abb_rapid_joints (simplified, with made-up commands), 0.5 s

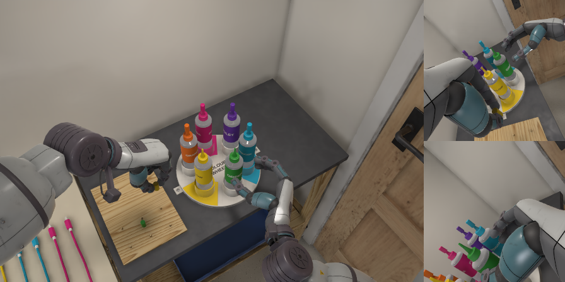R joints 23 16 -50 126 -56 -70 143, 579 46 962, 83 51 -20, 52 -85 0, 63, tips 21 16 153, 34 99 154, 9 99 154. L joints 122 77 -110 122 100 -46 -20, 564 279 1023, -1 -1 -100, -52 85 0, 0, tips 22 -42 153, 25 -70 155, 9 -55 79. Torso joints 495. Base. Camera 129 215 1757, 58 -10 -81, -18 -98 -1
T_ROB_R: MoveAbsJ [23.2,15.8,-50.4,126.0,-56.1,-69.9,142.5], v10, fine, tool0;
T_ROB_R: g_MoveTo 62.7;
T_ROB_R: Set_thumb [21.0,16.2,153.1];
T_ROB_R: Set_index [33.7,99.2,154.0];
T_ROB_R: Set_middle [9.3,99.4,154.1];
T_ROB_L: MoveAbsJ [122.4,77.4,-110.4,122.4,99.7,-45.7,-19.7], v10, fine, tool0;
T_ROB_L: g_MoveTo 0.3;
T_ROB_L: Set_thumb [21.6,-42.1,152.8];
T_ROB_L: Set_index [24.9,-70.1,154.7];
T_ROB_L: Set_middle [8.8,-55.4,78.8];
Set_torso [494.9];
Set_base [0.0,0.0,0.0];

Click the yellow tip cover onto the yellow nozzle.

T_ROB_R: MoveAbsJ [23.5,15.7,-50.4,126.4,-56.0,-70.0,142.1], v10, fine, tool0;
T_ROB_R: g_MoveTo 62.8;
T_ROB_R: Set_thumb [20.9,15.8,153.2];
T_ROB_R: Set_middle [9.2,100.1,154.1];
T_ROB_L: MoveAbsJ [124.8,62.9,-109.3,116.0,99.2,-44.2,-9.9], v300, fine, tool0;
T_ROB_L: g_MoveTo 0.0;
T_ROB_L: Set_thumb [22.5,-53.7,149.8];
T_ROB_L: Set_index [26.2,-59.6,151.2];
T_ROB_L: Set_middle [8.8,-54.6,79.3];
Set_torso [492.5];
Set_base [0.0,-0.1,0.0];
